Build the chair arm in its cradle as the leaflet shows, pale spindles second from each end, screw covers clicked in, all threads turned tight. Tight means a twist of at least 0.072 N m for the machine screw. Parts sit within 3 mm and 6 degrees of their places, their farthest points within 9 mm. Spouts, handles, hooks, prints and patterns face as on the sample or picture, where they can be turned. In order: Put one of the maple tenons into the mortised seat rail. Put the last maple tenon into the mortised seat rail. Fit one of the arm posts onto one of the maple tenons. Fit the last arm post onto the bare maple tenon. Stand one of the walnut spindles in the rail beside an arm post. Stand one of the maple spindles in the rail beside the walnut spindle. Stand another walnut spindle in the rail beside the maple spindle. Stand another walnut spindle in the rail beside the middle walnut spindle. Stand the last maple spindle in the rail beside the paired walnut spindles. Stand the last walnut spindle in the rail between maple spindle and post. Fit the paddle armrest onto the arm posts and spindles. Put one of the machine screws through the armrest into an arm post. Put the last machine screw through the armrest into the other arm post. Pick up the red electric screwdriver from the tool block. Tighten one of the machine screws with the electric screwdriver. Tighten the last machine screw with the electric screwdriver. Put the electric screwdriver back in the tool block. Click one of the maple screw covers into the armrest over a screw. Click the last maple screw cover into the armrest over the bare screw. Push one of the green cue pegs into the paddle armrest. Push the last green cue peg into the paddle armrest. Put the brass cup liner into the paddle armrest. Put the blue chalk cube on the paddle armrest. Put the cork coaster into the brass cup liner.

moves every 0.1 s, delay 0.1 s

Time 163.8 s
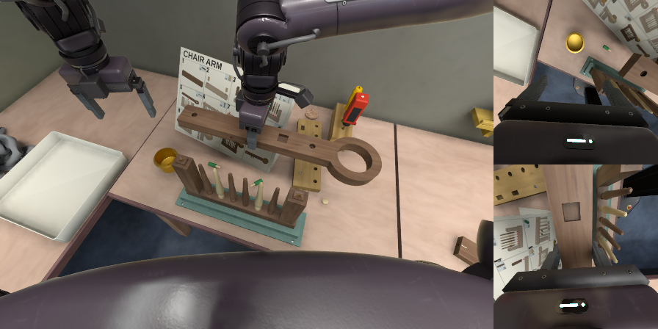C559 R507602332499600500469500405056e573511303 L431589338500600500600500505110e396507273

hold
hold
R497499486
R493501472499500499500
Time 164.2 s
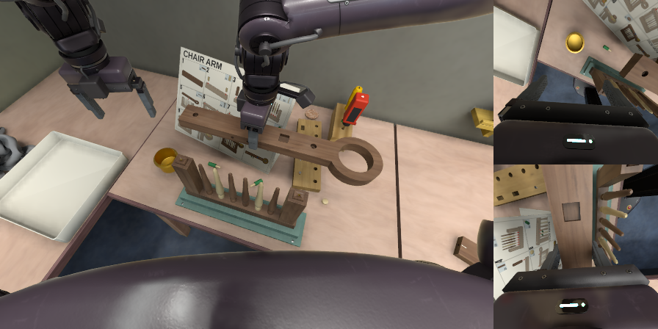C559 R507602332499600500469500405056e574511303 L431589338500600500600500505110e396507273

R490502461
R487503454
R488505456
R490508464
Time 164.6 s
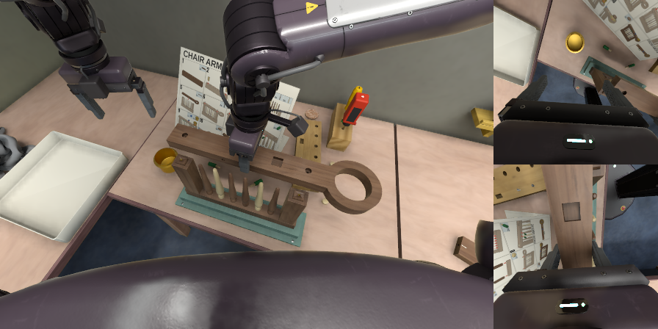C559 R502604315500600500468500405056e573512304 L431589338500600500600500505110e396507273

R495510479
R499512493e493504504
R502512499500500499500e495505504
R502509500e496504503
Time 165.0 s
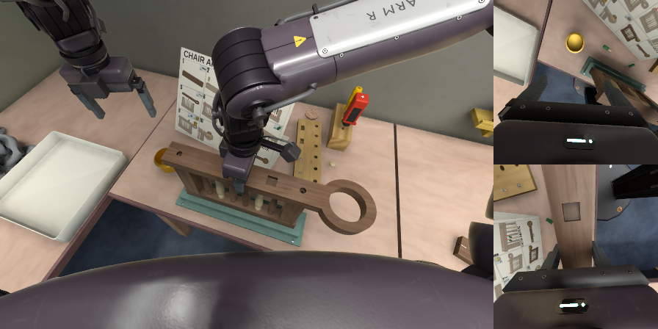C559 R499610308500600500469500405056e570514306 L431590339500600500600500505110e396507273

R503505498e498503502
Re499501501
hold
hold
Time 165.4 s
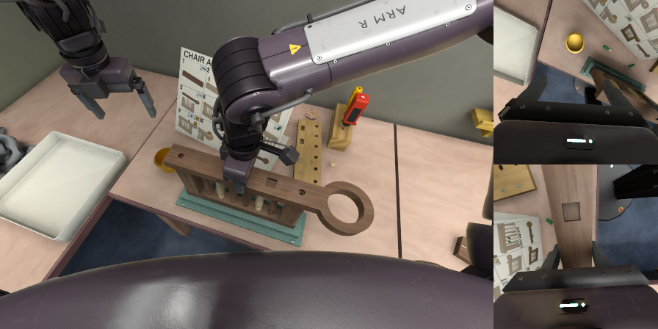C559 R500611308500600500469500405056e569515307 L431590338500600500600500505110e396507273

R502505499
R502509498
R503510498
hold
hold
